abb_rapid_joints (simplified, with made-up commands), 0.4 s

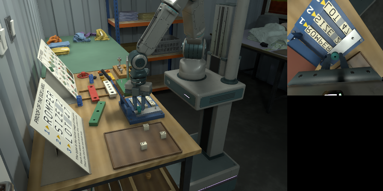R joints -51 32 -35 122 32 35 124, 445 162 60, 0 0 -100, -76 66 0, 26. Torso joints 479. Base. Camera 760 982 569, -34 -82 -46, -92 39 -1
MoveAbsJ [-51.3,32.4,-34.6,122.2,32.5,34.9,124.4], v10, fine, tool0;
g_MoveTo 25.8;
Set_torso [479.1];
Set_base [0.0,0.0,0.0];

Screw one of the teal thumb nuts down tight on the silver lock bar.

MoveAbsJ [-58.7,35.5,-44.0,122.2,40.2,37.9,154.6], v100, fine, tool0;
g_MoveTo 0.0;
Set_base [-0.1,-0.1,0.0];
